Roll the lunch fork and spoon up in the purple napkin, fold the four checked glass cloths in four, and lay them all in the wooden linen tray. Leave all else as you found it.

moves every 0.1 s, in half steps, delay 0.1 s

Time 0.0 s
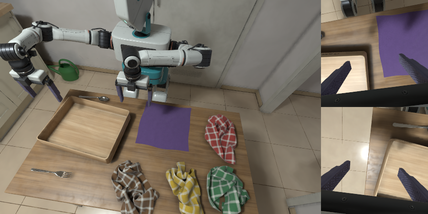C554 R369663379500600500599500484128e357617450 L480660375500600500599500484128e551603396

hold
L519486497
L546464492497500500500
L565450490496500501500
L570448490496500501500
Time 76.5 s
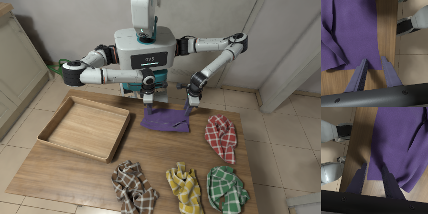C554 R498696389505600499500499400039e424612370 L552696389495600500498500600037e608610438

L501506502503500500497
hold
hold
hold
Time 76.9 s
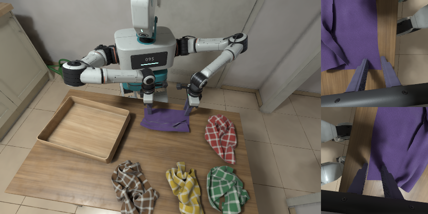C554 R498696389505600499500499400034e424612370 L552696389495600501498499600034e608610438

R498506501503500500495 L500506500500500500495
hold
L500506503503500500500
hold
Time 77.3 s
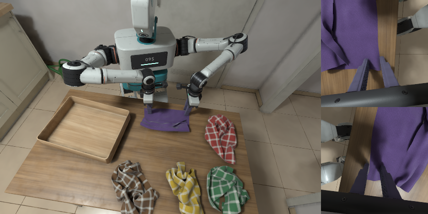C554 R498696389505600499500499400030e424612370 L552696388495600500498500600029e608610438

R498506501502500499496 L500508503503500500496
hold
hold
L500506503
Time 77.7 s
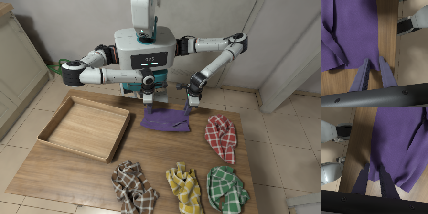C554 R498696389506600499500499400026e424612370 L552696388495600500498500600026e608610438

R500508503501502502496 L500506503501500502496
hold
R500506503503500500500 L500506503503500500500
hold
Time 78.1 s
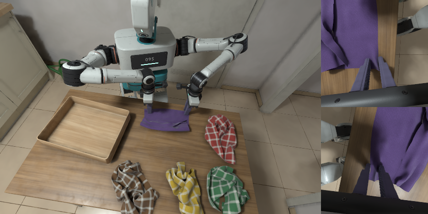C554 R498696389505600498500498400022e424612370 L552696388495600500498500600022e608610438

R498506501503500500495 L500508503503500500496
hold
L500506503
hold
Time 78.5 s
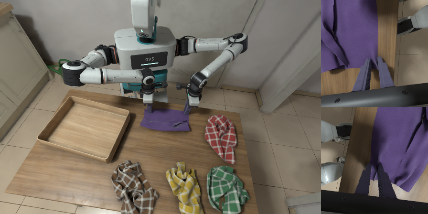C554 R498696389505600499500499400017e424612370 L552696388495600500498500600018e608610438

R500508503501500502496 L500506503501500502495
hold
hold
R498506501502500499500
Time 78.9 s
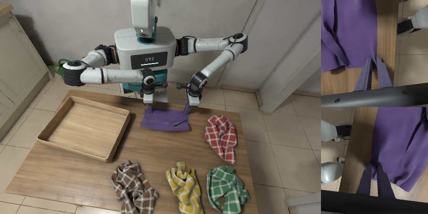C554 R498696389504600499500499400014e424612370 L552696388495600500498500600013e608610438

R498506501502500499493 L500506503503500500493
R498506501502500499493 L500506503503500500493
R501508502501500502495
R501508502501500502500
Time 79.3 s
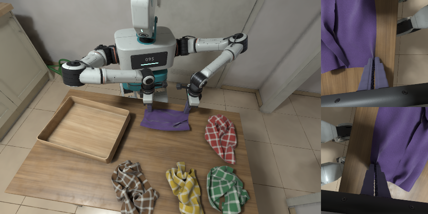C554 R498696389505600499500499400002e424612370 L552696389495600501498499600004e608610438

hold
R498506501
hold
hold
hold
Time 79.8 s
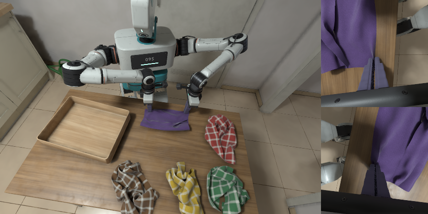C554 R498696389505600499500499400002e424612370 L552696389495600501498499600004e608610438

hold
hold
hold
R500508500
hold
R500506500
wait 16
R500508500
hold
R500506500
L500508500
hold
L501506502
hold
hold
hold
L500508500
hold
hold
hold
R500508500
hold
R500506500
hold
hold
hold
hold
hold
hold
hold
R500504500 L502506499
R500502500502502499500 L502502499
L502502499500502500500
R500502500500500500500 L500502500500502500500
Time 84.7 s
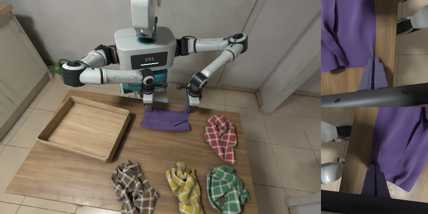C554 R498696389505600500499500400002e423613370 L552696389495600501498499600004e608611438

L500502500500500500495
hold
hold
hold
hold
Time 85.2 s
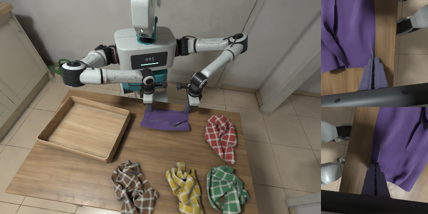C554 R498696389505600500500500400002e424612370 L552696389495600501498499600002e608611438

hold
hold
R500494500503502497500 L500492497503502500500
R499486498505504496500 L499482496506504500500
R499482496506504498500 L499476493507504502500
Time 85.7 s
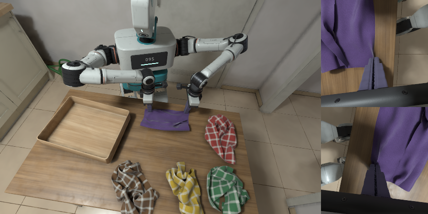C554 R498695389506600501499501400002e422613370 L552695388495600502499498600002e608610438

R500480494506504498500 L498476491506504500500
R500482494506502498500 L498480491506504500500
R499484496506502498500 L498480488506504500500
R499484493506502498500 L498480488507502502500
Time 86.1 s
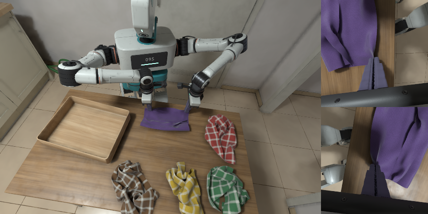C554 R498691388508600505496505400002e419613371 L551690386494600507503493600002e606609435

R498484491507502499500 L498482486507502499500
R499486490507502499500 L497482484507502499500
R499486490507502499500 L497482484506504500500
R498486491506502498500 L498482486506504500500
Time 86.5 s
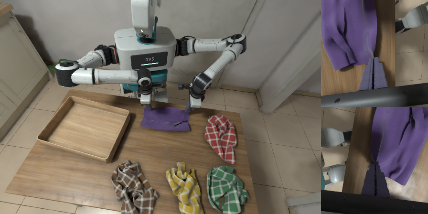C554 R497688386509599510495511401002e417614371 L551686383494599513504487599002e602608431

R498486491506504498500 L498482486507502499500
R499486490507502499500 L497482484507502499500
R499488490507502499500 L497484487506502500500
R498492494504502499500 L498490491503502500500
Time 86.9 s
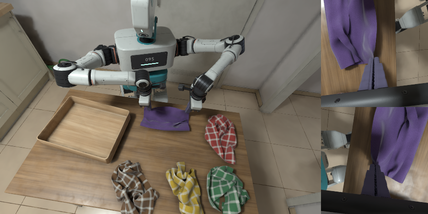C554 R497685384511598514493515401002e415615371 L551682380494598517506483598002e600608428

hold
hold
hold
R499498493504500499500 L499496493503500500500
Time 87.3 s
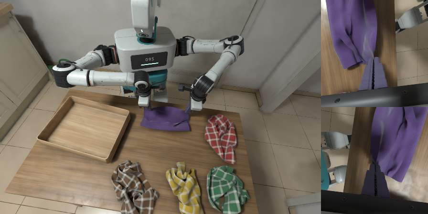C554 R497684384511598516493517402002e414615371 L550681379494598519507482598002e598608427

R497496487509502498500 L497492484504502502500
R497496484510502497500 L496490480506502500500e480496483
R497494484509502498500 L499490480506502500500e477494483
R495494485509502498500 L499490480
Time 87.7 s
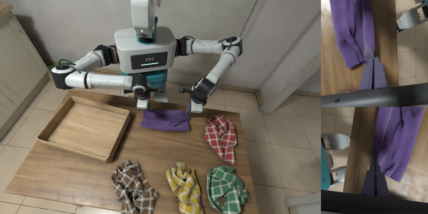C554 R496683380513597523492524403002e412617370 L550679375494597522508478597002e594607423

R497494484509502498500 L497490481503502500500
R497494484510502499500 L497490481504502499500
R497494484510502499500 L499490480504502499500
R497496487509502498500 L497492479504500502500
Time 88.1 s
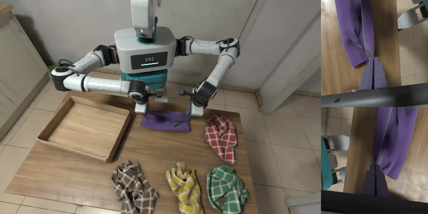C554 R495681377515594530491531405002e412620370 L549676371494597525510475596002e590608419

R495498485509502498500 L496494480504500502500
R497500484510502499500 L497496481503502500500
R498502486510502499500 L499500480503502500500
R497502487510502499500 L497502479
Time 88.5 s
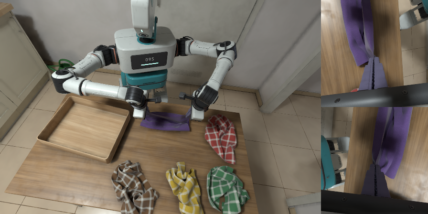C554 R495681374516592536490538408002e411622369 L549675366493596528511473596002e586609415

R497502487510502499500 L497504479504500502500
R497504487509502498500 L497506479
R498504486509502498500 L497506479503500500500
R498502486510500499500 L496504477503500500500
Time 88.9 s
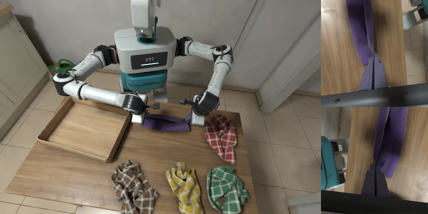C554 R494682371518589543489545411002e412625368 L548676362492595531511470595002e581612411

R497504487510500499500 L496506480
R497504487510502499500 L496508480501500502500
R497504487510502499500 L497508481503500503500
R498506486510500499500 L497512481
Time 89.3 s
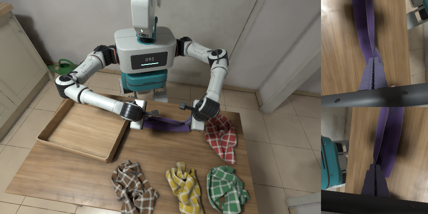C554 R494682368519585549489551415002e413627368 L547677358491594532511469594002e577615408

R498510486510502499500 L499514483501500502500
R497510487510502499500 L497514484503500500500
R497512487510500499500 L497516484504500502500
R498512486509500498500 L499516483
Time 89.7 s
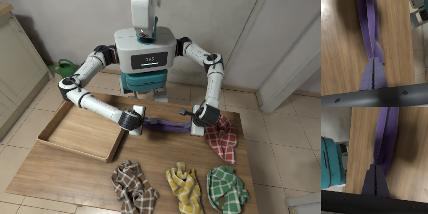C554 R493685364520581556488558420002e416631366 L547681353490593535512466593002e571620403

R497514487508502501500 L499518483501500502500
R497514487508502501500 L497516484501500502500
R498512488509500498500 L498516486503498500500
R499506493 L498510491
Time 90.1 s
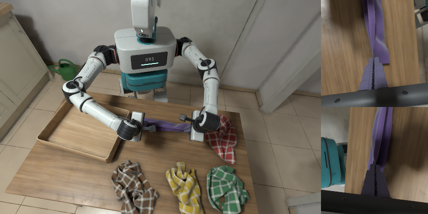C554 R492688362521576561488564424002e418635365 L546685350488592536511465593002e564625400

R500502497
hold
R500500500501500502500
hold
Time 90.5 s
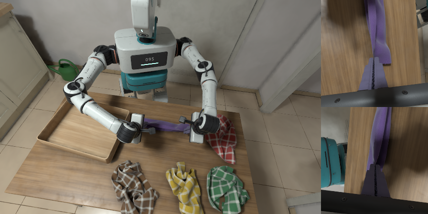C554 R492688361521576561488564424002e419635365 L546685350488592536511465593002e563626400

hold
R500502497 L499504496498500501500
R499506493502500499500 L498508491
R499508493 L498512488497500500500
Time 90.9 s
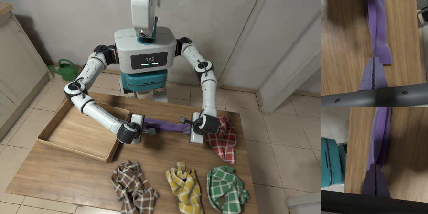C554 R492688360521576562488565425002e420636365 L546686349488593536511466593002e562627399

R499508493503500500500 L498512488497502500500
R499506493 L499510490496500501500
R498506491 L498512491496500501500
R498506491502500499500 L498512491496500501500
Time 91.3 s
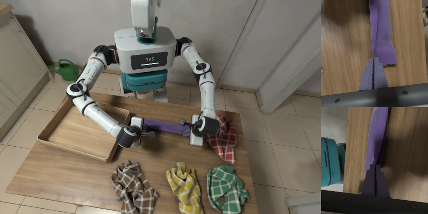C554 R492690359521575563488566426002e421637365 L546688346488594533512468594002e562628399

R499508493 L498512491
R499508493503500500500 L501512492
R498508494 L499512493
R499508496 L498514494
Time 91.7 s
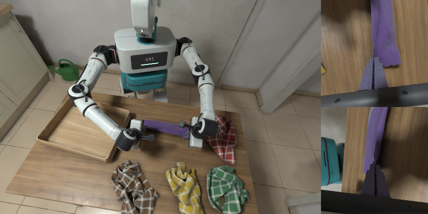C554 R492692357521574564488567427002e423638365 L545691344487594532512469594002e559631398

R499510496 L499514496
R500510494 L499514496
R500508494 L499512496
L500508497
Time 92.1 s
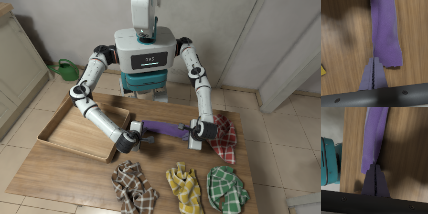C554 R492694356521574564488567427002e424639364 L545694344487594532512469594002e555634397

R499502498
Re498494501
R500500500
hold
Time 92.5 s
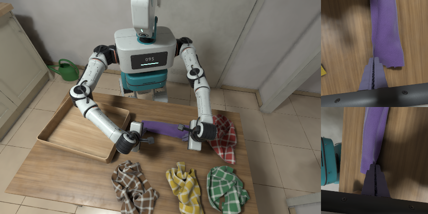C554 R492694356521574564488567427002e424639364 L545694343487594532512469594002e555634397

hold
R499498498500500500510 L500498500497500500510
R500494497500500500516 L500496500496500501516
R500494497 L500496500496500501500
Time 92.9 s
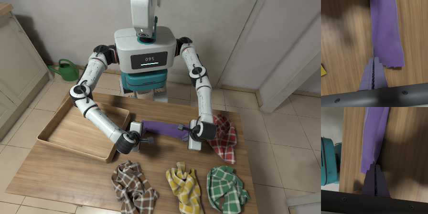C554 R492693356521574564488567427002e424638364 L545694343487594530512471595002e559632398

R500496497 L499496498496500501500
hold
R500496497 L500496500498500501500
R497484487496500501500 L500486497496500501500
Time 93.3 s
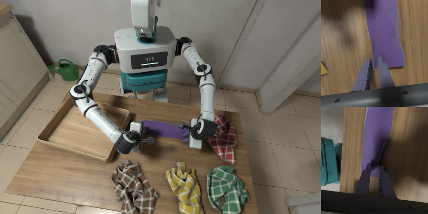C554 R492692355521574564488567427018e424638364 L545694343487595528512473596018e563629399

R495472478493500501500 L503474495491500502500
R496470480490500501500 L507468496490500503500
R501472483488500502508 L510468497491500502503
R507478489487500503500 L513470500493500504500
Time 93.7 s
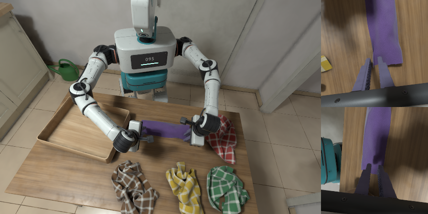C554 R491686351520578559488562422018e425634365 L547687342486597522512480597018e569624402

R510484497485500505515 L516472500494500505508
R517488504484500506500 L520476502495500507500
R519490507484498506514 L521478503497500508512
R521490509484498506500 L522478505497500508500
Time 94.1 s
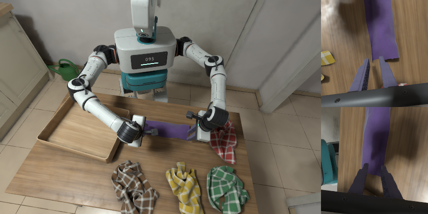C554 R494683351517585549486551415040e425628365 L551682343481597518513485598030e575621405

R519490507484500506507 L522476505497500508504
R518488509484500506500 L522476505497500508500
R521488509483500504507 L522478505497500508504
R521490509484500503500 L522478505497500508500
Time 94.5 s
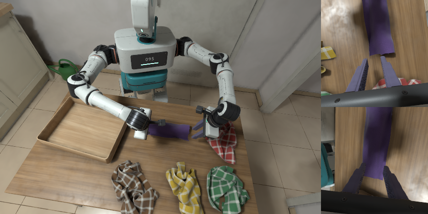C554 R499681353513592538484539409054e426623366 L556676344475596515514488598038e581619408

R521490509485498505508 L522476505498500507505
R519488507484498506500e518468509 L524478503498500507500
R521488509484500506507 L524478503497500508504e513490512
R519488507484500506500 L522476505495502507500
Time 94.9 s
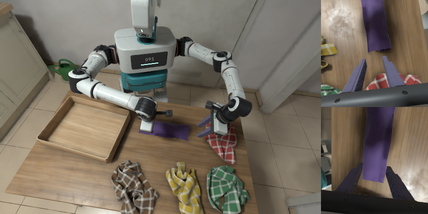C554 R503679355509596528484529406069e428619368 L560672344470594513515491599047e584618410

R519488507484498506507 L522476505495502507504
R519488507485498505500 L522478505497500508500
R521490509484500503507 L524478503497500508505
R521488509483500504500 L524476503498500507500
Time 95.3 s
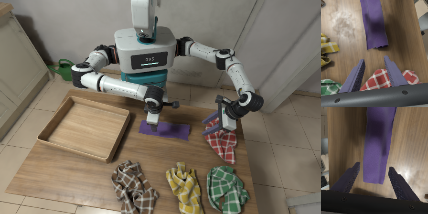C554 R507676356505599516484516403083e432613370 L565667345464593510516496599056e587616413

R519488507484498506507 L522476505498500507504
R519488507484498506500 L522478505497500508500
R518488509485500505500 L521480503497500508500
R511492507491500502500 L513486502
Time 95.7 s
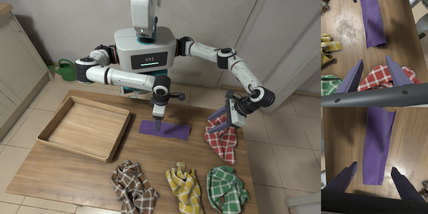C554 R512673359501600502484502401090e438607373 L571661346458591507516499599060e589616414

hold
R499500498
hold
R500500500 L498504501500500500503
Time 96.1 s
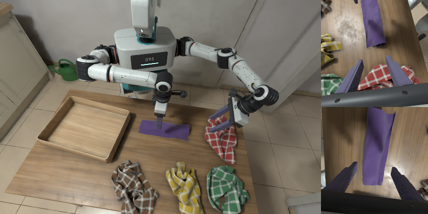C554 R512673359500600501484501401090e438607373 L571660347458590507516499599060e589616414

R496506501499500496500 L483512504499500498500
R491514505497500490497 L467522510499500498504
R490516506497500487500 L458526512500500497500
R490516506500500487500 L458526512500500497503
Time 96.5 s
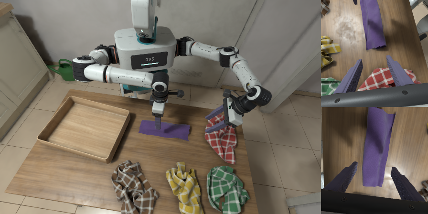C554 R511675360507600499484500401087e432608372 L565665348460591507516500599064e594616418

R488516505500500487500 L459526514
R490514506500500487497 L459526514
R490514506498500488500 L459526514499500498500
R490516506498500488500 L458528512500500497504
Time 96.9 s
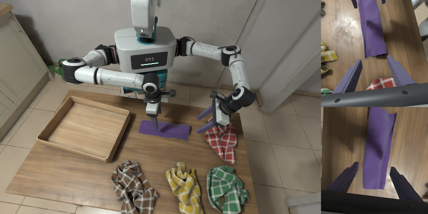C554 R508678361516599498484500401084e423610371 L556671351461592507516500599067e597617420

R490516506500500487500 L459526511
R488514505500500487496 L461526512500500500500e501496502
R490514506497500487500 L459526514499500498500
R490516506497500487500 L459526514499500498504
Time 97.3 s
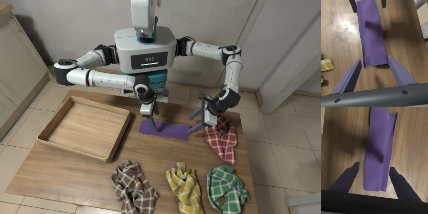C554 R506682362526596496484500401080e414613372 L547676354462592507516500599071e597616420

R490516506500500487500 L458528512499500498500
R491518505500500487500 L459528511
R493520504498500491500 L462528511500500497500
R494524502499500496497 L467530510500500497503
